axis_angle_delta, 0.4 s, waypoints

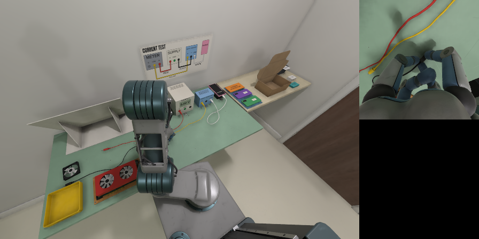R 397 34 30, 0 7 -100, -100 2 0, 1, tips 0 -11 158, 32 0 157, 0 9 156, 24 0 98. Base. Head -28 51. Camera 6 128 736, 55 -29 -78, -46 -89 0

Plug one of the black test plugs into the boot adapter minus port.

position: 0.0 0.1 -0.3; rotation: 0.99 0.07 0.07 0.7; gripper: 0.0; thumb: 0.0 1.1 -0.6; index: -0.6 0.0 0.0; middle: 0.0 -1.3 -0.8; ring: 0.0 0.0 0.0
base: 0.0 0.0 0.0
head: 0.1 0.0
